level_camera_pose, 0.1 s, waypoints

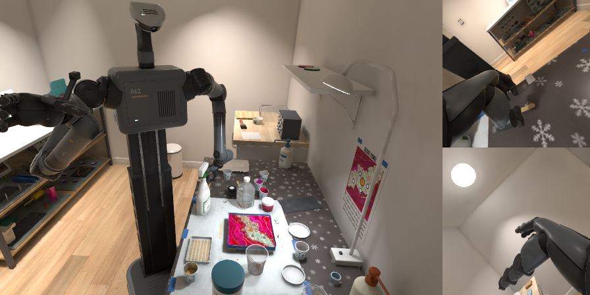R -326 143 461, 73 -7 -68, -67 -26 -69, 96, tips 17 -13 122, 29 106 123, 6 107 125, -18 107 121. L -62 851 1349, 0 100 0, 100 0 -5, 11, tips 17 -27 108, 26 -66 109, 6 -44 75, -13 -40 66. Base. Camera 881, 1 42 91, 100 -2 0
R419536365573493432433474431096t500500500i500500500m500500500r500500500 L485713587500600500600500495011t500500500i500500500m500500500r500500500 B500500500

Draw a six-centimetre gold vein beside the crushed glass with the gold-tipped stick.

L486716589500600500600500495010t500499500i500501500
